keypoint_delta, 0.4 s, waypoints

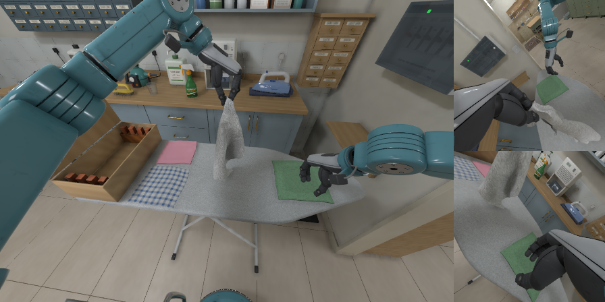R 251 381 259, 2 99 -14, -19 14 97, 39, tips 15 20 124, 21 74 125, 4 74 125. L -1 190 417, 0 100 0, -100 0 -8, 0, tips 16 -40 125, 22 -53 126, 4 -49 126. Base. Head 6 43. Camera 1394, 0 68 73, 100 0 0

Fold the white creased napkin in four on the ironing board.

R525484495502504515498498505t500502500i500498500m500498500 L473482520499501501499501501t501480492i498512495m500506497
